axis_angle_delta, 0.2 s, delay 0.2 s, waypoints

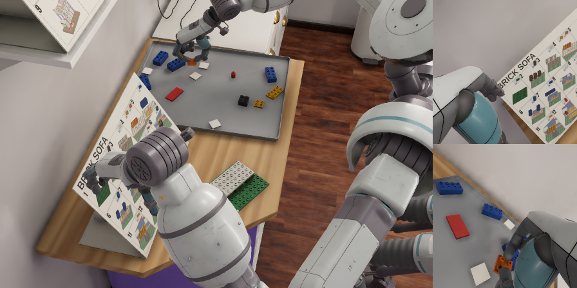R 859 -116 56, 1 0 -100, 89 46 1, 8, tips 24 36 134, 27 73 136, 9 56 80. L 579 605 302, 0 0 -100, -100 0 0, 119, tips 21 14 152, 30 -130 154, 6 -130 154. Base. Camera 107 1064 1183, 32 -58 -75, -87 -49 1

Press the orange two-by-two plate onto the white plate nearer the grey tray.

right position: -7.5 7.1 0.5; rotation: 0.05 0.03 -1.00 7.0; gripper: 0.0; thumb: 0.0 0.7 -0.3; index: 0.1 -0.5 -0.3; middle: 0.0 0.0 -0.1
left position: 0.0 0.0 0.0
base: 0.0 0.0 0.0
